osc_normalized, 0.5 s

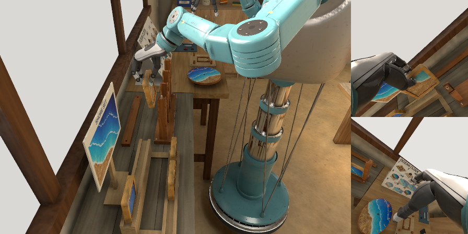R 390 -261 393, 0 0 -100, 100 0 0, 96, tips 15 -12 123, 21 106 124, 4 106 125. L 456 334 339, 5 1 -100, -97 -25 -6, 10, tips 16 -36 123, 20 -60 125, 4 -61 125. Base. Camera 146 1018 761, 23 -75 -62, -96 -29 0

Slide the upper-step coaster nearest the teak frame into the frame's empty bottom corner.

[0.000, 0.000, 0.000, 0.000, 0.000, 0.000, -1.00, 0.000, 0.000, 0.000, 0.000, 0.000, 0.000, 0.000, 0.000, 0.000, -0.048, -0.608, -0.008, 0.000, 0.000, 0.000, 1.00, 0.000, 0.000, 0.000, 0.000, 0.000, 0.000, 0.000, 0.000, 0.000, 0.000, 0.000, 0.000]
